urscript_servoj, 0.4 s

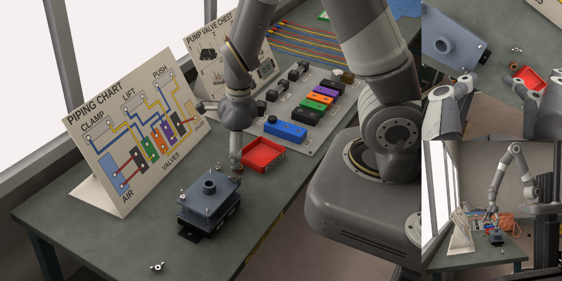R joints -18 24 -32 137 22 30 18, 412 -77 913, 0 0 -100, 41 -91 0, 53, tips 0 -42 177, 30 123 159, 0 33 179, -30 123 158. Torso joints 801. Camera 8 796 1671, 39 -70 -60, -88 -48 0
servoj([-0.3108, 0.4171, -0.5669, 2.3840, 0.3863, 0.5260, 0.3207])
rq_move(167)
set_thumb([0.000, -0.042, 0.177])
set_index([0.030, 0.123, 0.159])
set_middle([0.000, 0.033, 0.179])
set_ring([-0.030, 0.123, 0.158])
set_torso([0.801])

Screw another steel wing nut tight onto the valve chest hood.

servoj([-0.1314, 0.6821, -0.4628, 2.1504, 0.5498, 0.5313, 0.2141])
rq_move(178)
set_thumb([0.000, -0.035, 0.176])
set_index([0.030, 0.125, 0.156])
set_middle([0.000, 0.033, 0.178])
set_ring([-0.030, 0.124, 0.158])
